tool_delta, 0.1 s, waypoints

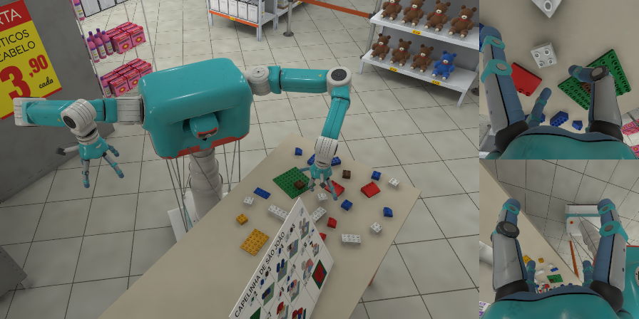R -460 811 801, 0 100 0, 40 0 92, 126, tips 0 -73 123, 72 0 123, 0 72 123, -72 0 123. L 274 1083 951, -2 100 4, -78 1 -63, 42, tips 0 28 123, 90 0 113, 0 -27 123, -92 0 112. Base. Camera 1137, -2 70 71, 100 3 0

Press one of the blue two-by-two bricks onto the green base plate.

R500499500501500499500m500500500 L585470496500502496502t500501500i506500495m500498500r496500497 B500500499
